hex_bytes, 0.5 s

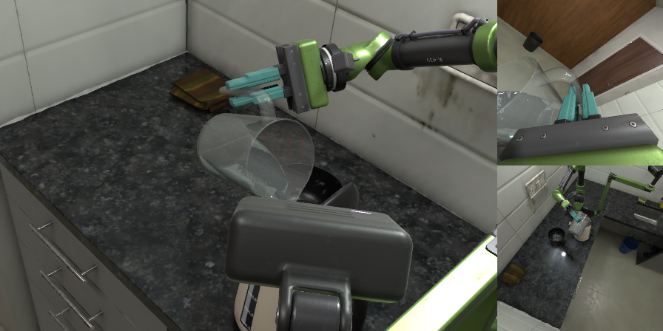R 17 474 728, -94 18 -28, -28 -87 39, 13. Camera 830, 4 64 77, 100 -7 0

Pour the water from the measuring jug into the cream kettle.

8D08137AE7587FD69FFFF
